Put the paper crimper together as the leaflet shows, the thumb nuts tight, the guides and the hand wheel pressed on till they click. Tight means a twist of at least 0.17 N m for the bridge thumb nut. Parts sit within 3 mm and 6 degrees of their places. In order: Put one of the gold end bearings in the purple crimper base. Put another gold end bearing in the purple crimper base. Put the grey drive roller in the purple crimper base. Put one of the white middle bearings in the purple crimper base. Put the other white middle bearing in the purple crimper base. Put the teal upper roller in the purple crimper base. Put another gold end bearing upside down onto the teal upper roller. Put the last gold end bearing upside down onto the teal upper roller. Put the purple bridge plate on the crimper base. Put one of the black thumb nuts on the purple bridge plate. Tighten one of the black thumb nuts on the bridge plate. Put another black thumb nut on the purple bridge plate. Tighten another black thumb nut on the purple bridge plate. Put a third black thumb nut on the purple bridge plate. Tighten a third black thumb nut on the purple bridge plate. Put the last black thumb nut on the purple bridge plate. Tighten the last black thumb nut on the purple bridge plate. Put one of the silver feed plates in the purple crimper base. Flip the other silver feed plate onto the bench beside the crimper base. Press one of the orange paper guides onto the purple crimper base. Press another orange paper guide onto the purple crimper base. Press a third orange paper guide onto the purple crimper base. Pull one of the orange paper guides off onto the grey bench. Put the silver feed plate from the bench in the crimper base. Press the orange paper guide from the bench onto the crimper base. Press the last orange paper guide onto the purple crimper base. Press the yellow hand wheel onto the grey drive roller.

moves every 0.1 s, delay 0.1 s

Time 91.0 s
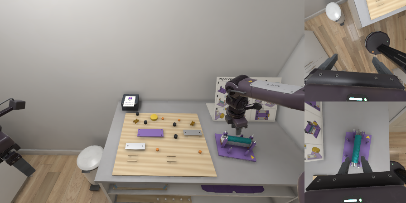C540 R609648370534594501504500400036e603550305 L403600302500600500589500455110e384513231

B509505520
B516509535
B521512548
B526515558
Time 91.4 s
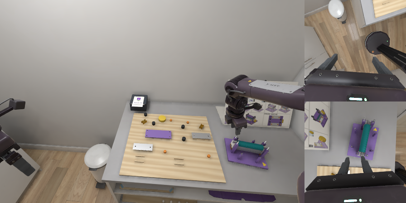C539 R608648371533594501504500400036e604550304 L402599303500600500589500455110e384513233

B529518566
B531519570
B532519572
B531519570
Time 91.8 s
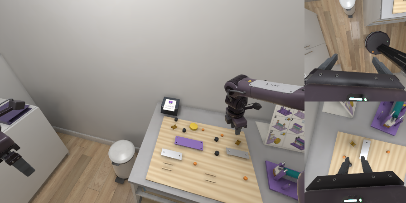C540 R608648370534594501504499400036e607550301 L403600302501600499589499455110e386513232

B528518566
B525515558
B521512547
B515509535
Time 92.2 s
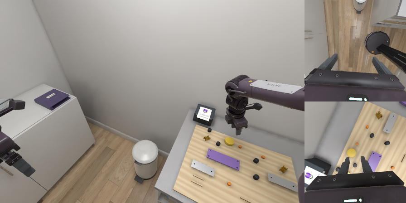C540 R609648369534594501504499400036e607550302 L404600301501600500589499455110e387513231

B509505521
hold
hold
hold
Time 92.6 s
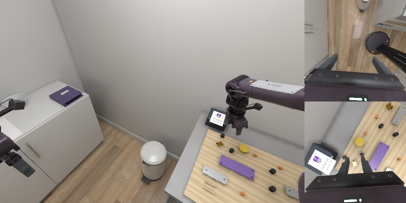C540 R609648369534594501504500400036e604550305 L404600301501600500589499455110e385513230

hold
hold
hold
R498498499
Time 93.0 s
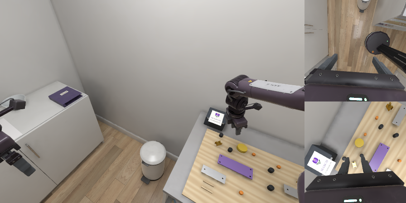C540 R609648370534594501504500400036e603550305 L403600302500600500589500455110e384513231

hold
hold
hold
R495493500501497496500
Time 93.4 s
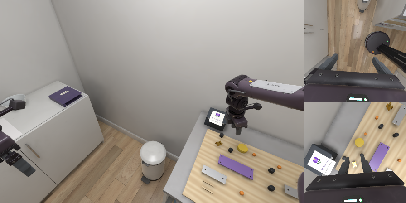C540 R609648370534594501504500400036e603550305 L403600302500600500589500455110e384513231

R490489501501494490500
R484502503502490484500
R480521504503488480497
R482538503503489482500
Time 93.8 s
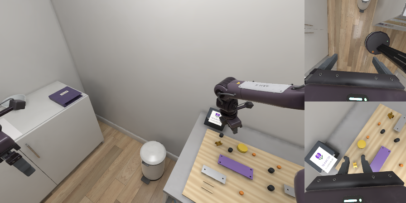C540 R604649371550587508515500401036e599549309 L403600302500600500589500455110e384513231

R487547502503492488500e467531521 Le501500503
R493543500502495494500e477531512
R498531499501498497500
R500515499
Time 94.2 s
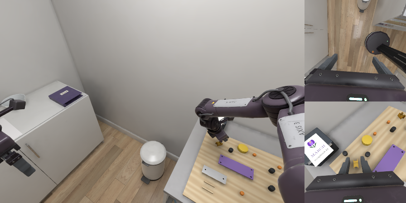C540 R600667372562577516525499403033e587560317 L404600302500600500589499455110e385513230

hold
hold
hold
hold
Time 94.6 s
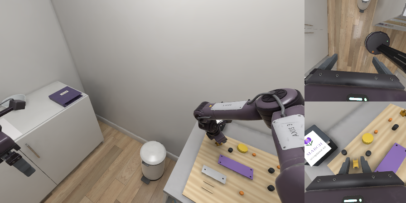C540 R599670373562577516525500403033e584563318 L404600302500600500589500455110e385513231

hold
R501499499
R501499499
R501499499
hold
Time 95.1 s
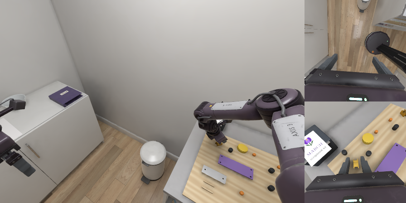C540 R599670373562577516525500403033e584563318 L404600302500600500589499455110e385513231

hold
R498506498501499500500e498507500
R496513498e496514500
R497516498e494516500
R498516499e490514502
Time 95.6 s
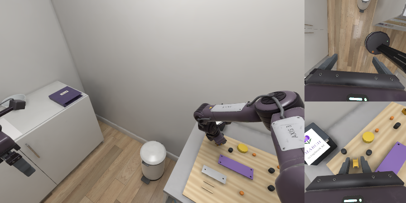C540 R599673373562576517526500403033e584565318 L404600302500600500589499455110e385513231

R499515499
R499512499
R500506498
R500501498
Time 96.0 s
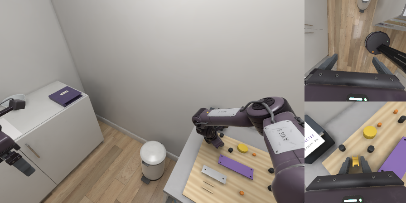C540 R598679373562576517526500403033e581570318 L404600302500600500589499455110e385513231

hold
R500499499500500500478
hold
hold
hold
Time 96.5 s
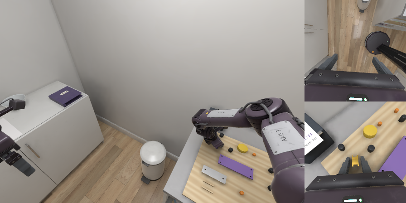C540 R598680373562576517526500403033e581571318 L404600302500600500589499455110e385513231

hold
hold
hold
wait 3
R500484499
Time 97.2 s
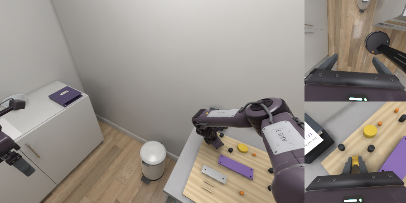C540 R598680373562576517526500404019e581571318 L404600302500600500589499455110e385513231

R499469499
R497463501502505503500
R496465503504511505500
R496476503507519508500
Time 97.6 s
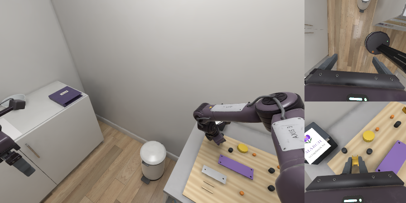C540 R598670373561578517524502403019e586564317 L404600302500600500589499455110e385513231

R496488502510526511500
R496495501512529513500
R495497501512529513500
R495497502512528513500
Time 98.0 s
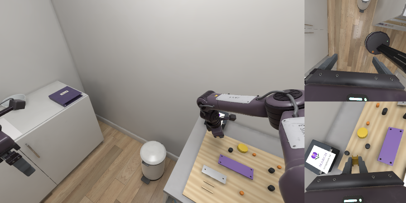C540 R596663375552585507487517402019e589562316 L404600302500600500589499455110e385513231

R494497503512528513500
R494498504511528513500
R493500504511528514500
R493500504512529513500
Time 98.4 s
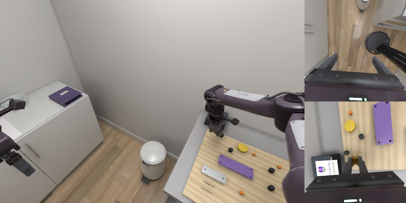C540 R593663377537593504443525422019e592563314 L404600302500600500589499455110e384513231

R493500504512529513500
R493499503512528513500
R493498502512528513500
R492498502512529514500
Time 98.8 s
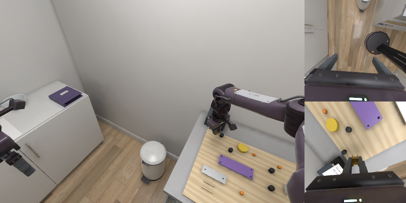C540 R590663379520598508411521459019e598564309 L403600302500600500589499455110e385513231

R492499501512529513500
R493499500512528511500
R493498498512528507500
R495497496512529499500
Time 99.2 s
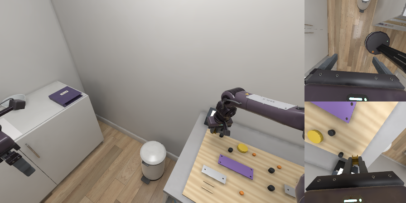C540 R587663380507598520400507504019e606565302 L403600302500600500589499455110e384513231

R495497494512530492500
R495498490512530489500e489504511
R495497488512530488500
R495496485511530488500
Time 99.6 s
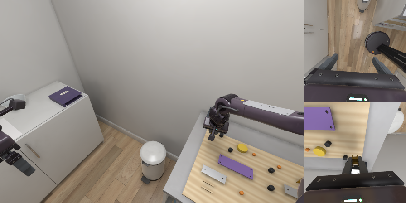C540 R585663378526591531413509548019e606566301 L403600302500600500589499455110e384513231

R496498482510529489500
R497498486509523491500
R498499489506517493500
R498501490504515494500e474503518
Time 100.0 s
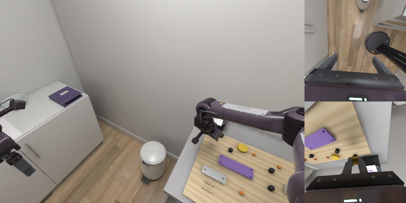C540 R584662372552580528441510580019e597571308 L404600302500600500589499455110e385513231

R496502490505515495500e467489524
R497501490506516494500e455480529
R499501490507519492500e446481528
R499501489507521492500e444490522
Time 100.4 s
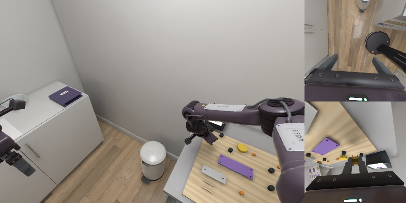C540 R582663368564574521462507592019e583567318 L403600302500600500589500455110e384513231

R496513487506517494500e451508513
R494529485504512496500e461527504
R496535488502506497500
R499532494501502499500
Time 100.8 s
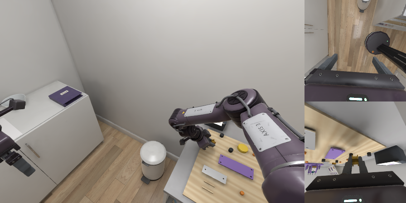C540 R582670363575565509487501599019e565569323 L404600302501600500589499455110e385512231

R500520498
R500508498500500501514
R500502498
hold
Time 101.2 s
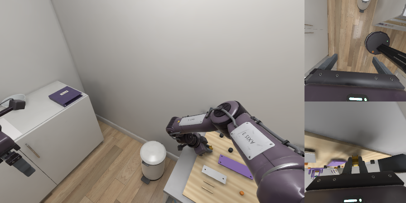C540 R581679362576564508489501599019e559577322 L404600302500600500589499455110e385513231

hold
hold
hold
hold
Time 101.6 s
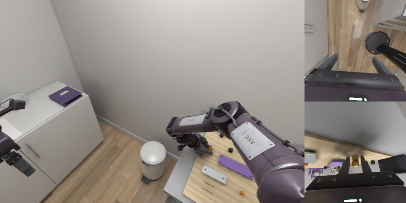C540 R581680362576565508489501599033e559577322 L404600302500600500589499455110e385513231

R501498499500500505500
R502497499499500512500
R502497499497500521500
R501497498496500528500
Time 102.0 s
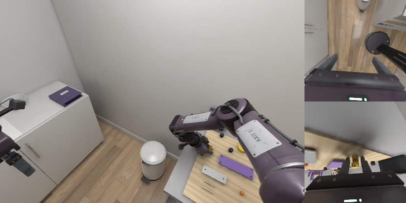C540 R581679362570571508489500599033e566573322 L404600302501600500589499455110e385513231

R501495499496500531500e564479478
R501494499496500532500e557485473
R501494499496500532500
R499494500497500532500
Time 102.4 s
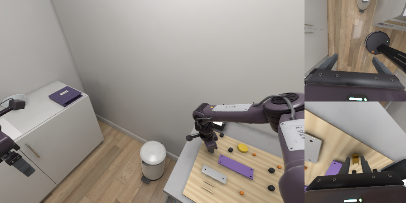C540 R581678361533594503488501599033e591563314 L404600302500600500589499455110e384513231

R500495500497500532500
R501495500496500532500
R500496499496500533500
R499497498496500532500
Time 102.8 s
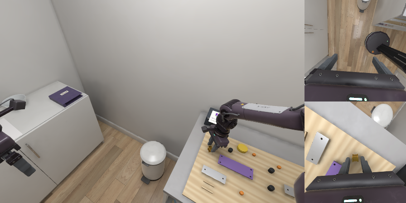C540 R581676362486599497488501599033e604562304 L403600302500600500589499455110e384513231

R499497499496500531500
R499496499497500530500
R500496499498500525500
R499496498498500517500
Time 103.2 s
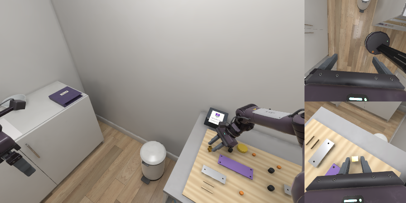C540 R581675362443582492487501599033e601570305 L403600302500600500589500455110e384513231

R498497497499500509500
hold
R500498498500500501500
hold
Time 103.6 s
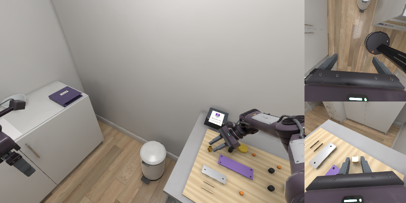C540 R581674362430571491487500599033e597576306 L403600302500600500589499455110e384513231

R499499499
hold
hold
hold
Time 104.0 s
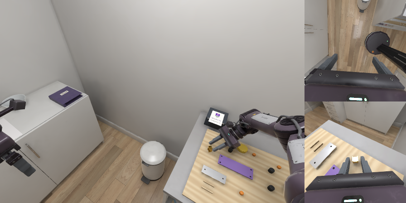C540 R581674362430571490487501599033e597576307 L403600302500600500589499455110e384513231

R498498497
hold
hold
hold
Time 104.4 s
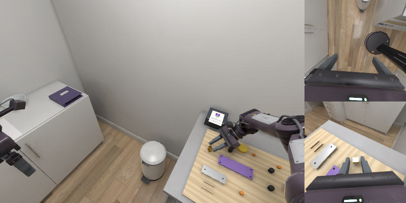C540 R581674362430571490487501599033e597576307 L403600302500600500589499455110e384513231

R499499499
hold
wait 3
R499503498
R499506498501501500477
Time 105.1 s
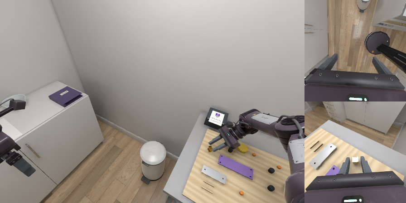C540 R581674362430571490487501599033e597576307 L403600302500600500589499455110e384513231

R499504498
hold
hold
hold
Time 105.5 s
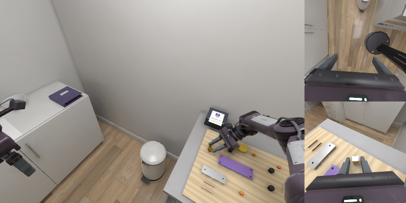C540 R581676362430571491488500599026e597577306 L403600302500600500589499455110e384513231

R499499498
hold
hold
R499485498
R499469498
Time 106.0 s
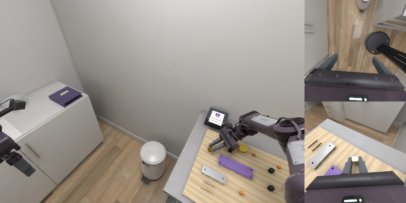C540 R581676362430571491488500599019e597577306 L403600302500600500589499455110e384513231

R500453499
R499443498
R495441498501499500500
R491447498503497498500
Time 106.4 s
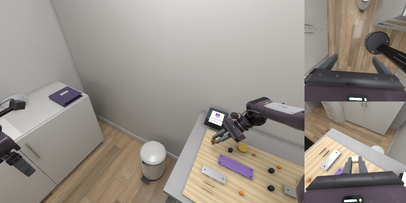C540 R581655362430571492488499599019e605564302 L403600302500600500589499455110e384513231

R493467498510490492500
R497488499517483486500
R499498501521480484500
R500498501522480484500
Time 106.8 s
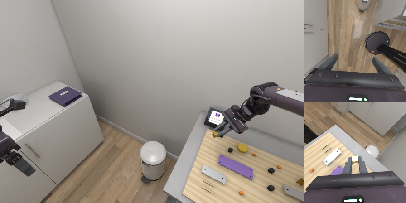C540 R579644362443582495469484594019e612555295 L403600302500600500589499455110e384513231

R500497501522481484500
R500497501522481483500
R499497502522481483500
R499497503522481484500
